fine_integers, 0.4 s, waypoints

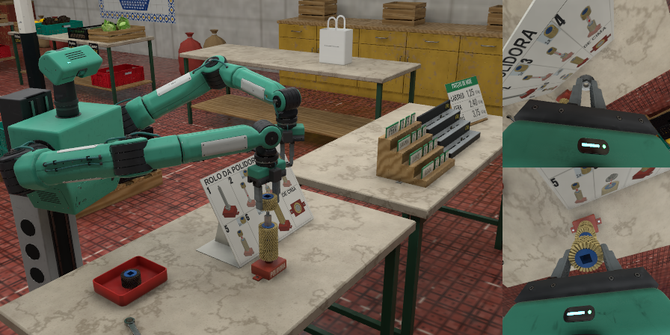R 745 1 234, 0 1 -100, 42 91 1, 56. L 716 260 267, 0 0 -100, 92 39 0, 16. Base. Camera 1284 -1365 919, -37 86 -36, 92 38 -3
74544,138,23382,-6808,-30662,-127,5649,71621,26008,26679,17388,26162,41,1588,0,0,0

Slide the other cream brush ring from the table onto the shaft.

74526,179,22797,-6664,-30652,-112,5308,71576,25982,26715,17518,26068,0,0,21,-59,-2
